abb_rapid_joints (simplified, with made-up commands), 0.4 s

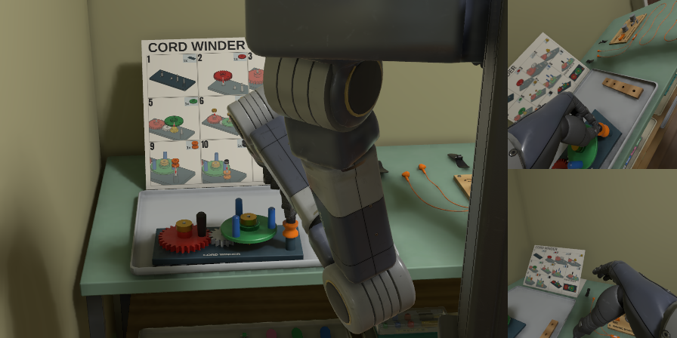R joints -4 33 -1 100 37 -73 12, 565 -15 1089, 16 68 -71, 92 15 35, 96, tips 15 -12 123, 21 106 124, 4 106 125, -13 107 122, -28 104 102. L joints -33 17 65 110 12 -89 -44, 453 280 890, 4 0 -100, -98 20 -3, 0, tips 14 -40 124, 17 -51 125, 6 -44 67, -10 -41 59, -21 -40 54. Torso joints 612. Base. Camera -781 149 1499, 91 14 -40, 15 -99 -1
T_ROB_R: MoveAbsJ [-3.9,33.2,-0.9,99.6,37.5,-72.8,12.3], v10, fine, tool0;
T_ROB_R: g_MoveTo 96.0;
T_ROB_R: Set_thumb [14.9,-12.0,123.1];
T_ROB_R: Set_index [21.1,105.6,124.2];
T_ROB_R: Set_middle [3.9,106.3,125.3];
T_ROB_R: Set_ring [-12.6,106.7,121.6];
T_ROB_R: Set_little [-28.1,104.4,102.2];
T_ROB_L: MoveAbsJ [-32.8,17.1,64.8,109.7,11.7,-88.8,-44.2], v10, fine, tool0;
T_ROB_L: g_MoveTo 0.0;
T_ROB_L: Set_thumb [14.0,-40.2,123.6];
T_ROB_L: Set_index [16.8,-50.8,125.4];
T_ROB_L: Set_middle [6.2,-44.0,67.0];
T_ROB_L: Set_ring [-10.2,-41.4,59.2];
T_ROB_L: Set_little [-21.3,-40.2,53.6];
Set_torso [612.0];
Set_base [0.0,0.0,0.0];

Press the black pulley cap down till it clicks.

T_ROB_R: MoveAbsJ [-4.0,33.7,-1.0,99.0,37.3,-72.7,12.4], v10, fine, tool0;
T_ROB_L: MoveAbsJ [-35.1,15.4,67.3,106.9,12.0,-86.6,-44.6], v40, fine, tool0;
T_ROB_L: g_MoveTo 0.2;
T_ROB_L: Set_thumb [15.2,-48.1,121.7];
T_ROB_L: Set_index [18.3,-43.0,122.5];
T_ROB_L: Set_middle [6.2,-44.0,66.9];
T_ROB_L: Set_ring [-10.2,-41.8,58.7];
T_ROB_L: Set_little [-20.8,-40.6,53.3];
Set_torso [610.7];
